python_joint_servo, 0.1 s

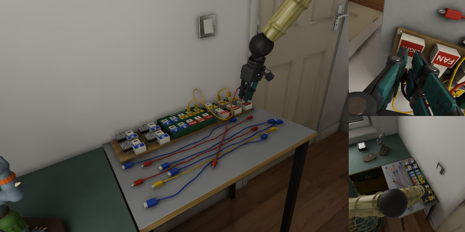R joints 134 31 12 112 -81 -26 63, 743 -332 795, 28 -2 -96, 9 100 0, 10. Torso joints 552. Base. Camera 182 390 1174, 76 -46 -46, -56 -82 -11
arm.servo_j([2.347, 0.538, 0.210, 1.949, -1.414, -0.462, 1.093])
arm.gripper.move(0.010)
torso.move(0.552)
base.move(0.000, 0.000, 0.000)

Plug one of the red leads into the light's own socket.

arm.servo_j([2.333, 0.512, 0.195, 1.949, -1.445, -0.439, 1.144])
arm.gripper.move(0.000)
